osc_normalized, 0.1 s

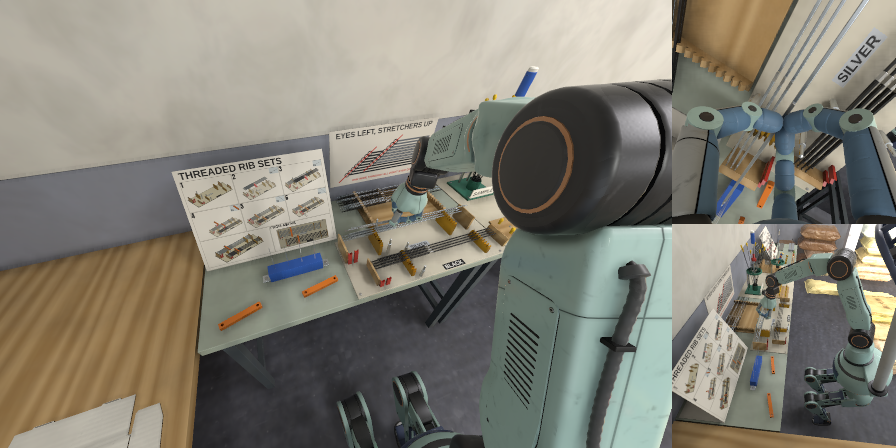R 506 -156 99, 22 1 -98, -98 -1 -22, 1, tips 0 -10 131, 6 5 133, -7 5 132. Base. Head -18 45. Camera 86 185 586, 67 -22 -71, -31 -95 0

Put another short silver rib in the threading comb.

[0.003, -0.001, -0.038, 0.000, 0.000, 0.000, 1.00, 0.000, 0.000, 0.000, 0.000, 0.000, 0.000, 0.000, 0.000, 0.000, 0.000, 0.000, 0.000, 0.000, 0.000]
